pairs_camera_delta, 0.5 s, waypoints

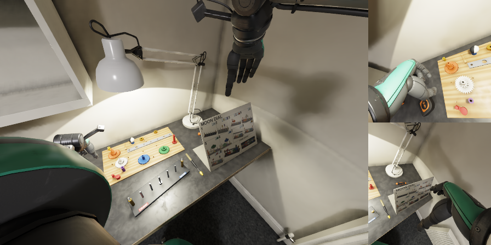R 149 -116 379, 2 78 62, 47 -55 69, 96, tips 15 -12 123, 21 106 124, 4 106 125, -13 107 122, -28 104 102. L -455 160 625, 8 75 65, 73 41 -55, 18, tips 15 -24 124, 15 -70 126, 6 -44 74, -10 -40 66, -21 -39 59. Base. Camera 671, -2 -78 -62

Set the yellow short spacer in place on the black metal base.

R: position x=+0 y=+0 z=+0 | L: position x=-30 y=-33 z=+106 rotation rx=+0.5 ry=-26.7 rz=-21.7 grip=-1 thumb thumb_x=+0 thumb_y=+0 thumb_z=+0 index index_x=+0 index_y=+0 index_z=+0 middle middle_x=+0 middle_y=+0 middle_z=+0 ring ring_x=+0 ring_y=+0 ring_z=+0 little little_x=-1 little_y=+0 little_z=+0 | base forward=+0 left=+0 turn_left=+0.0
